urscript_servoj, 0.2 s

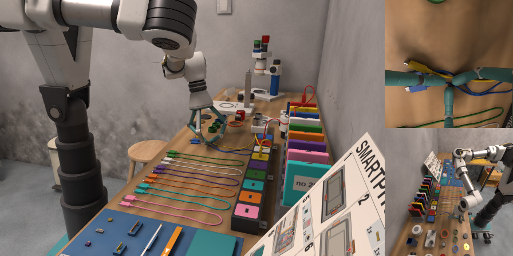R joints 88 1 -117 110 68 -79 149, 441 118 -14, 22 -15 -97, 81 -53 26, 12, tips 0 -12 167, 11 6 167, -10 6 168. Torso joints 377. Base. Camera 611 -766 409, -23 90 -36, 97 25 -1
servoj([1.5325, 0.0123, -2.0359, 1.9143, 1.1884, -1.3851, 2.5928])
rq_move(238)
set_thumb([0.000, -0.012, 0.167])
set_index([0.011, 0.006, 0.167])
set_middle([-0.010, 0.006, 0.168])
set_torso([0.377])
set_base([0.000, 0.000, 0.0000])

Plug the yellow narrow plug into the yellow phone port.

servoj([1.5211, -0.0098, -2.0366, 1.8877, 1.1831, -1.3862, 2.5961])
set_thumb([0.000, -0.013, 0.168])
set_index([0.011, 0.007, 0.168])
set_middle([-0.011, 0.007, 0.168])
set_base([0.000, 0.000, 0.0001])
